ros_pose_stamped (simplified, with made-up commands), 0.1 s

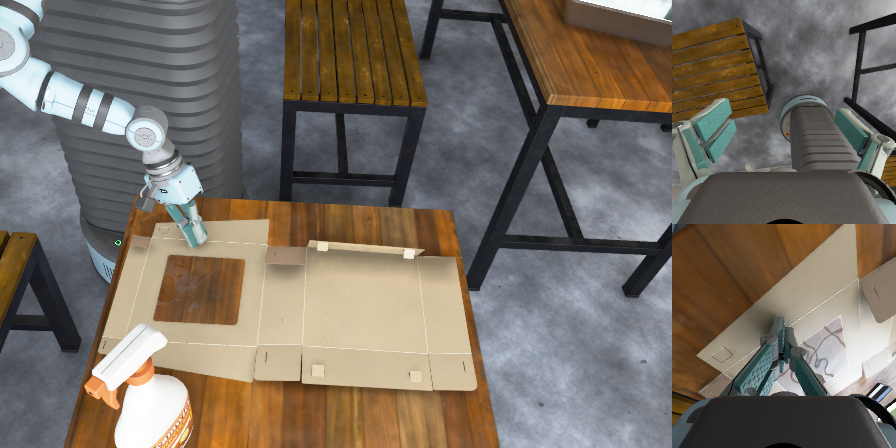R 291 -488 729, 35 -14 -93, 87 -31 37, 0. L 552 214 959, 0 0 -100, 0 -100 0, 120. Camera 582 -1193 1610, -3 67 -74, 98 15 10
right_pose: {position: {x: 0.2912, y: -0.4884, z: 0.7287}, orientation: {x: 0.802, y: 0.566, z: 0.103, w: 0.160}}
right_gripper: {position: 0.0000}
left_pose: {position: {x: 0.5518, y: 0.2139, z: 0.9591}, orientation: {x: 1.000, y: 0.000, z: 0.000, w: 0.001}}
left_gripper: {position: 0.1200}

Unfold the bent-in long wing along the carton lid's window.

right_pose: {position: {x: 0.2885, y: -0.4878, z: 0.7187}, orientation: {x: 0.801, y: 0.570, z: 0.103, w: 0.152}}
left_pose: {position: {x: 0.5532, y: 0.2121, z: 0.9584}, orientation: {x: 1.000, y: 0.000, z: -0.001, w: 0.000}}
